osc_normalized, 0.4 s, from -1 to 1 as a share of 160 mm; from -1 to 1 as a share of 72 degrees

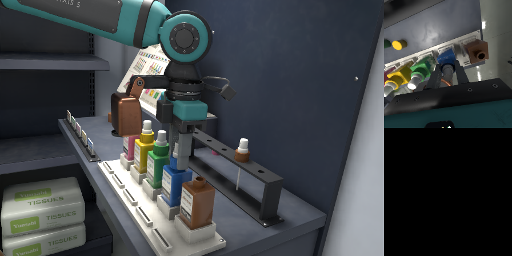R 726 -171 927, 0 0 -100, 28 -96 0, 31. Camera 650 -708 1165, 17 94 -31, 98 -15 9

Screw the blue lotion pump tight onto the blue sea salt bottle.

[0.000, 0.000, 0.002, 0.001, 0.000, -0.119, 0.17]
